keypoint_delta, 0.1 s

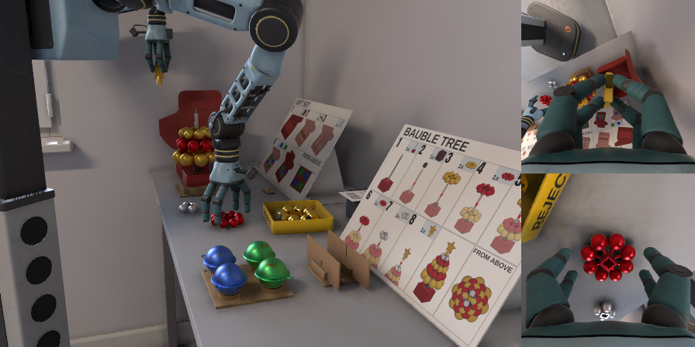R -82 377 1073, -1 100 0, -59 -1 -80, 96, tips 19 -56 131, 19 56 131, -19 56 131, -19 -56 131. L -332 38 1522, 0 100 -1, 13 1 99, 5, tips 19 12 130, 19 -9 130, -19 -11 130, -19 10 130. Base. Camera 1168, 0 25 97, 100 0 0

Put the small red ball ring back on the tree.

R499512499499500497504501505t500500500m500500499r500500500 L500500500499499494500499504t500476487i500538470m500540468r500461469 B500500500
